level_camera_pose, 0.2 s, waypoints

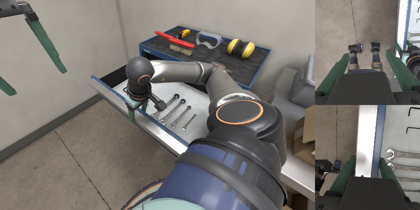R -77 401 303, -15 98 15, 66 -2 75, 50. L -238 149 207, 0 100 0, 65 0 76, 80. Camera 1325, 0 75 66, 100 0 0
R481600326485598515566498575050 L440537302500600500565500576080

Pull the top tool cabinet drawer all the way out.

R479601324485598514565499576040 L440537301500600500565500576080
